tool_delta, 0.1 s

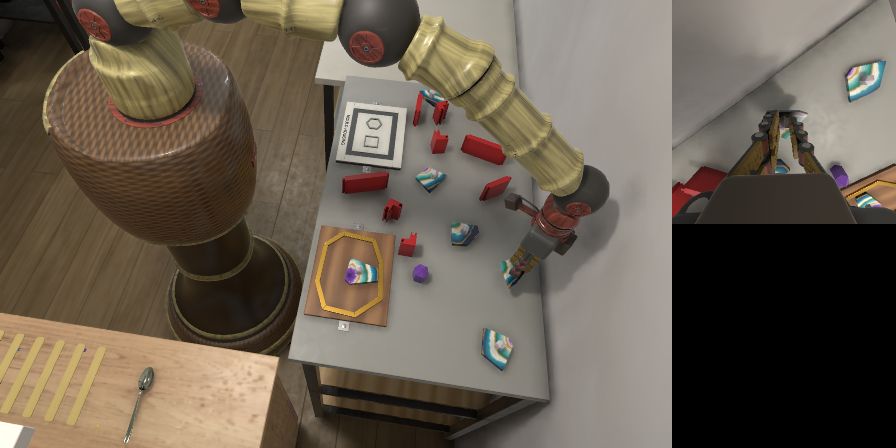R 393 868 414, 0 100 -1, -65 0 -76, 15. Base. Camera 1792, 0 86 51, 100 0 0

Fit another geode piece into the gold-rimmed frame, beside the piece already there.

R483510475500500493485 B500500500
